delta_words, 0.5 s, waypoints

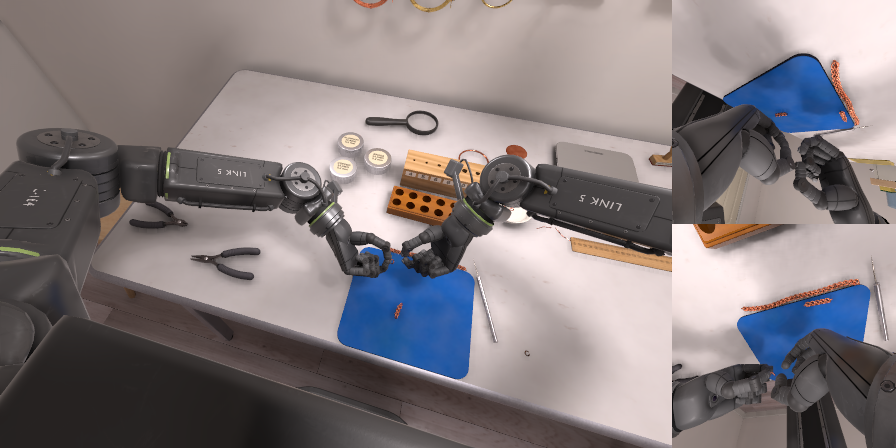R 109 495 249, -93 22 -31, 27 95 -14, 2, tips 14 29 90, 15 50 92, 6 37 62, -9 34 55, -19 34 49. L 94 500 248, 96 -7 -28, 12 -80 59, 0, tips 15 -34 91, 16 -43 92, 6 -37 58, -8 -35 51, -18 -34 46. Camera 1325, 0 84 54, 100 0 0

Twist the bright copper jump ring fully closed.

R left 6 down 1 ccw 2 tipright 1t500499500i500501500m500500500r500500500l500500499 L right 0 tipaway 3 cw 1 tipright 10t500498500i501502498m500500500r500500500l500500500
